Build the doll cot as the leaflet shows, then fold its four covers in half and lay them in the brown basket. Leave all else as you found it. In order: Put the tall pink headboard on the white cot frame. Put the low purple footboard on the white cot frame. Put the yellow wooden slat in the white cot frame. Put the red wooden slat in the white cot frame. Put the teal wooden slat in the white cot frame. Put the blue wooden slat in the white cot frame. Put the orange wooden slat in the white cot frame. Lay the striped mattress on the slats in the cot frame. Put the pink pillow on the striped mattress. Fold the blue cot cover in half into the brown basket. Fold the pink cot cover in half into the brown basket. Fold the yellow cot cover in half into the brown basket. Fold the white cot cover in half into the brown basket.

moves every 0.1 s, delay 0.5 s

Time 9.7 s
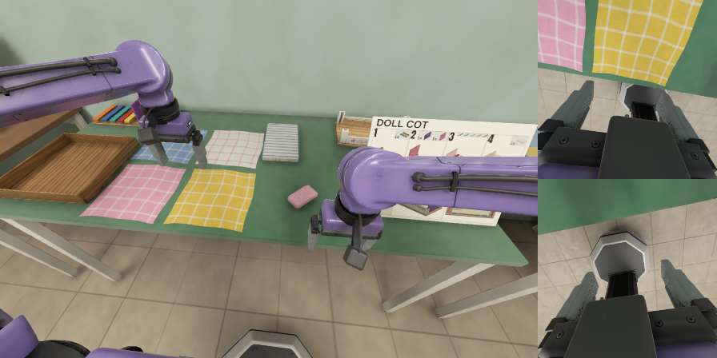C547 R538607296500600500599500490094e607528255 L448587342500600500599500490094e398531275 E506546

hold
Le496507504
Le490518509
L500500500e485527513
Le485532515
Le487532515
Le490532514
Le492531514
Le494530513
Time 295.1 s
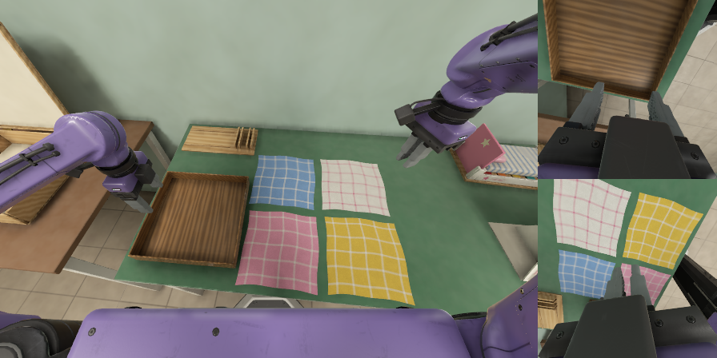C555 R583592322500600500532500405013e545506253 L425617312500600499498499400067e369573249 E500555

hold
R497506504500492500537 L507502506500500500497 B500500500
R493511507500484500500 L514505512500501500496
R490516510500478500500 L519507516
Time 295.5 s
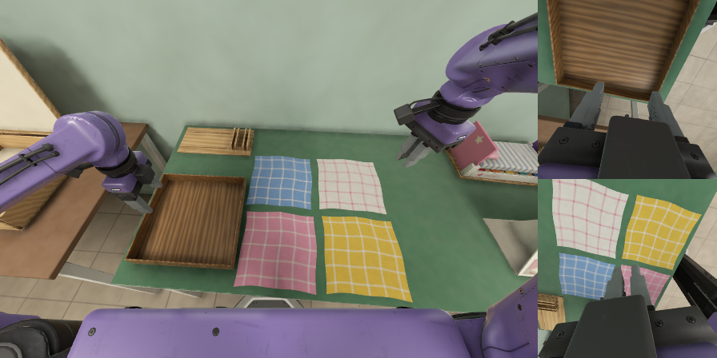C555 R583592322501600500532500405013e545506253 L425617312500600500498500400067e369573250 E500555

R490517512500477500500 L521508518500501500497
R491517512500477500500 L521508518
R490517511500477500500 L521508517500501500497
R490516511500476500500 L521508517
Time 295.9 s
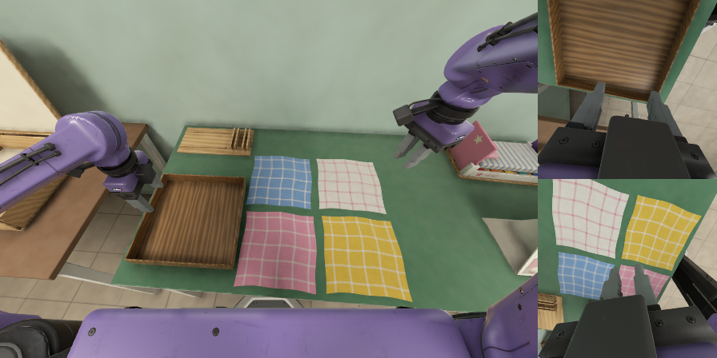C555 R582592322501600500534500406022e546506253 L425617313500600500498500400064e369573251 E500555

R489516511500476500500 L521508517501501500497
R490517511500476500500 L521508517
R490517511501477500500 L520507518501501500497
R490517510501477501500 L521507517
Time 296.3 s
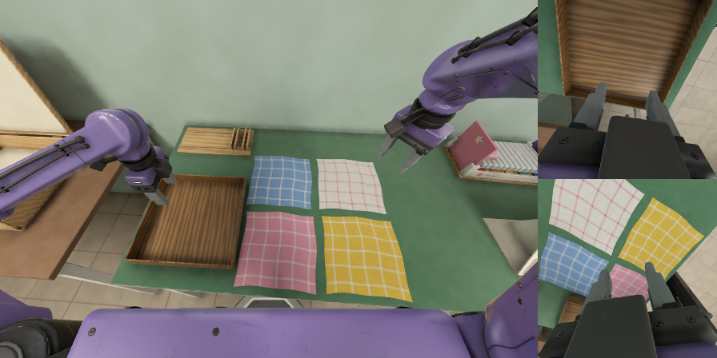C555 R579599326501600500561500420050e549507256 L433620319500600499497499400056e372574260 E500555

R490516510500477501500 L521507517e516508523
R490516511500476500500 L521508517e516509522
R490517511500476500500 L520508518500501500500e516507521
R489517511500477500500 L520508518
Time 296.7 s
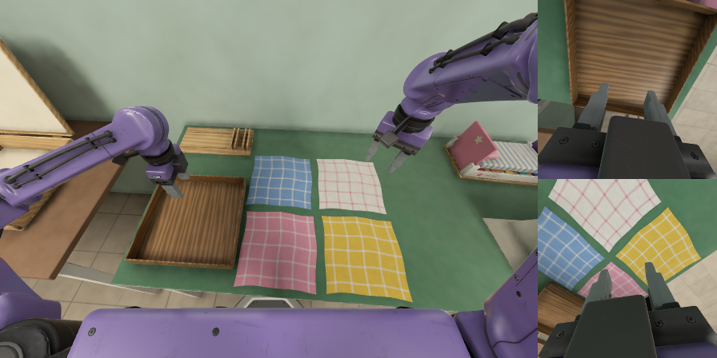C555 R575604330501600500579499438050e552508260 L439623324499600499496499400054e377575269 E500555

R489516511500477500500 L520507517
R490516511501477500500 L521507517
R490517511501476500500 L521507517
R490517511501477500500 L521508517501501499500
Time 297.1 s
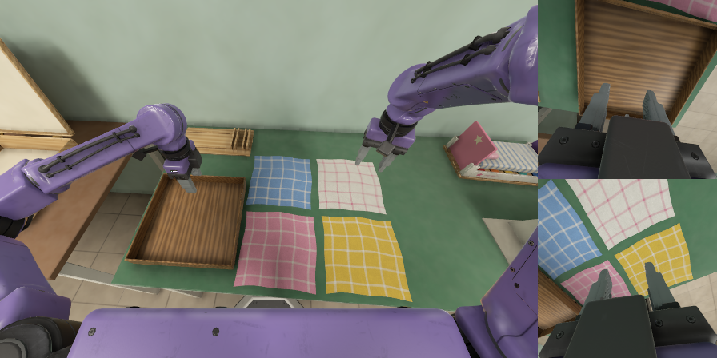C555 R572610334500600500593500462050e555509265 L446625330499600500495500400051e382577277 E500555

R490517510500477500500 L521508517
R490516511500477500500 L520508517500501500500e520507516
R489517511500476500500 L520508517500501500500e520508515
R488518511500476500500 L520509516
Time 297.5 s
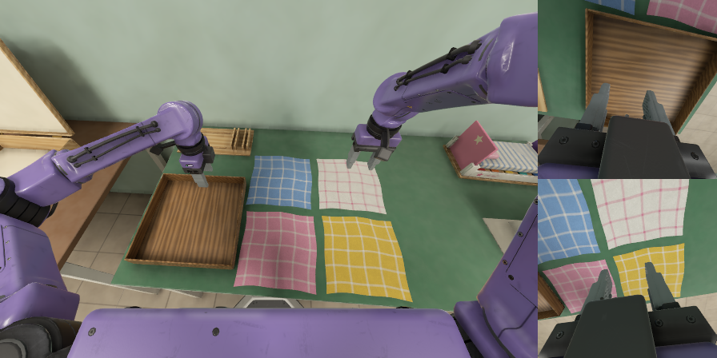C555 R568616338500600500600500493050e558511270 L454628337499600499494499400051e388578285 E500555

R485519511500477500500 L521512515501501500500
R483519511500477500500e499513516 L520513514
R481520511500477501500e498514516 L520514514501501500500
R481520511501476500500e498515516 L520514514
